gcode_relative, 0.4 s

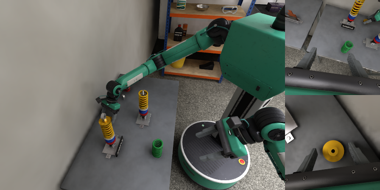R 747 -377 788, 42 16 -89, 36 -93 0, 76. L 567 135 1076, 57 -43 -70, -61 -79 0, 76. Base. Camera 872 259 1584, -37 -61 -70, -85 53 -2

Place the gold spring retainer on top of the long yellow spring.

T1 G91 G1 X2.8 Y0.4 Z-6.9
